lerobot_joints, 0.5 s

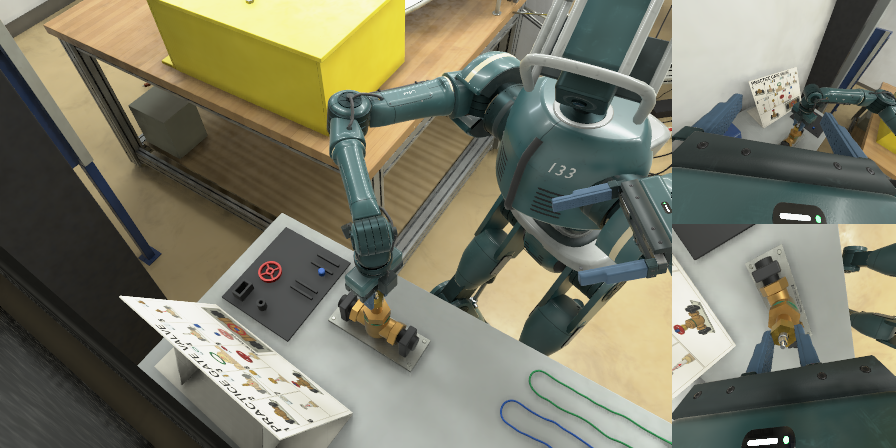R joints 98 15 -94 86 -82 88 146, 469 -10 156, 0 0 -100, -97 -26 0, 30. L joints 38 93 33 139 -71 67 36, 297 224 497, 85 -46 -26, -48 -88 -3, 110. Torso joints 408. Base. Camera 716 440 1077, -23 -56 -79, -86 49 -10
{"right_j1.pos": 98.3, "right_j2.pos": 14.5, "right_j3.pos": -94.4, "right_j4.pos": 85.6, "right_j5.pos": -81.7, "right_j6.pos": 88.2, "right_j7.pos": 145.9, "right_grip.pos": 27, "left_j1.pos": 38.2, "left_j2.pos": 93.1, "left_j3.pos": 33.4, "left_j4.pos": 138.8, "left_j5.pos": -71.0, "left_j6.pos": 66.5, "left_j7.pos": 36.2, "left_grip.pos": 100, "t1.pos": 407.7, "forward.pos": 0.0, "left.pos": 0.0, "turn_left.pos": 0.0}

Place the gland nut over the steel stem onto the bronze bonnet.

{"right_j1.pos": 98.7, "right_j2.pos": 14.4, "right_j3.pos": -95.3, "right_j4.pos": 85.7, "right_j5.pos": -81.8, "right_j6.pos": 87.6, "right_j7.pos": 164.7, "right_grip.pos": 38, "left_j1.pos": 38.2, "left_j2.pos": 93.1, "left_j3.pos": 33.4, "left_j4.pos": 138.8, "left_j5.pos": -71.0, "left_j6.pos": 66.5, "left_j7.pos": 36.2, "left_grip.pos": 100, "t1.pos": 407.6, "forward.pos": -0.2, "left.pos": -0.1, "turn_left.pos": 0.0}
